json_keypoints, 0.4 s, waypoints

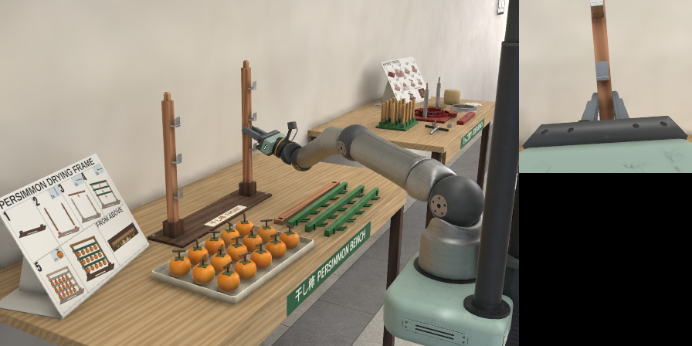R 831 -412 246, 93 0 36, 0 -100 0, 23. Base. Camera -226 1328 714, 48 -83 -29, -86 -50 0
{"arm": {"points": [719.0, -411.2, 203.7, 831.3, -389.9, 246.3, 831.2, -433.2, 246.3]}, "base": [0.0, 0.0, 0.000]}

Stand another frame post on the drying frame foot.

{"arm": {"points": [719.2, -410.9, 193.3, 831.5, -401.3, 235.9, 831.4, -421.8, 235.9]}, "base": [-0.4, 0.0, 0.000]}
